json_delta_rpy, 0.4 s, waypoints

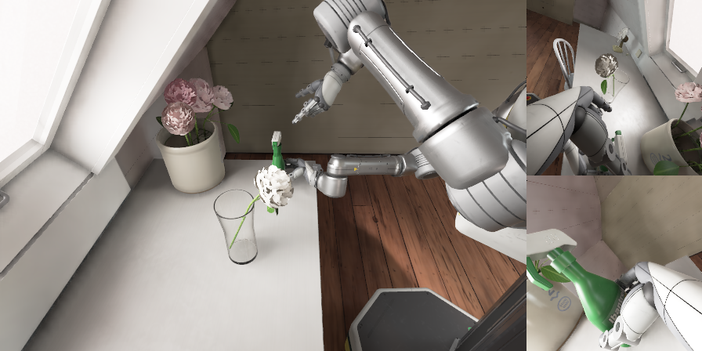R 705 50 57, 76 60 -24, 62 -79 0, 84, tips 11 3 134, 25 104 137, 7 102 136, -11 102 131. L 639 25 340, 74 35 -57, 59 -75 31, 73, tips 9 10 133, 16 -112 134, 7 -47 80, -11 -44 71. Camera 101 659 755, 58 -50 -64, -70 -72 -7

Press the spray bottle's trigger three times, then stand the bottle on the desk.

{"right": {"position": {"x": 0.0, "y": -0.1, "z": 0.3}, "grip": 1.00, "thumb": {"thumb_x": -2.1, "thumb_y": -12.9, "thumb_z": -0.5}, "index": {"index_x": 0.0, "index_y": 7.3, "index_z": -2.1}, "middle": {"middle_x": -0.5, "middle_y": 9.8, "middle_z": 0.0}, "ring": {"ring_x": 0.0, "ring_y": 10.7, "ring_z": 0.1}}, "left": {"position": {"x": -0.5, "y": 0.1, "z": 1.1}, "thumb": {"thumb_x": -0.1, "thumb_y": 0.1, "thumb_z": 0.0}, "index": {"index_x": 0.0, "index_y": -0.4, "index_z": -0.3}, "middle": {"middle_x": 0.0, "middle_y": -0.1, "middle_z": -0.5}, "ring": {"ring_x": 0.0, "ring_y": 0.0, "ring_z": 0.1}}}
